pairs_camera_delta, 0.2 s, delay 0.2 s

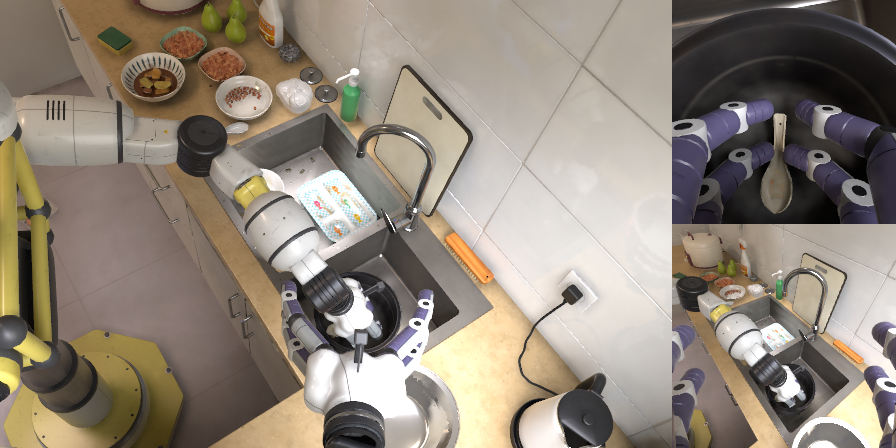R 35 146 1040, 4 -53 85, 100 6 -1, 202, tips 29 -117 235, 29 116 235, -29 116 235, -29 -116 235. L 76 272 1715, 30 35 89, 38 81 -45, 24, tips 29 25 235, 29 -25 235, -29 -24 236, -29 11 232. Camera 1648, 9 -51 -86

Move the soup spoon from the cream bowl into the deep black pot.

R: position x=+0 y=+0 z=+0 index index_x=+0 index_y=+0 index_z=+0 | L: position x=+0 y=-1 z=-1 rotation rx=+0.0 ry=-0.1 rz=+0.0 grip=+5 thumb thumb_x=+0 thumb_y=+4 thumb_z=+0 index index_x=+0 index_y=-4 index_z=+0 middle middle_x=+0 middle_y=-4 middle_z=+0 ring ring_x=+0 ring_y=+3 ring_z=+0
